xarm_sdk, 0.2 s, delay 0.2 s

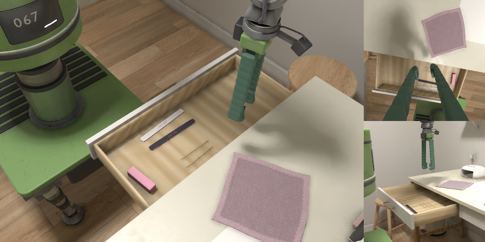R 647 272 248, -1 0 -100, 32 -95 0, 44. Camera 945 -190 856, -46 41 -79, 66 75 1
arm.set_servo_cartesian([646.8, 271.7, 248.0, -179.9, 0.8, 18.7])
arm.set_gripper_position(266)

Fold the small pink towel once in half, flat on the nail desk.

arm.set_servo_cartesian([738.2, 271.6, 213.4, -179.9, -0.1, 25.3])
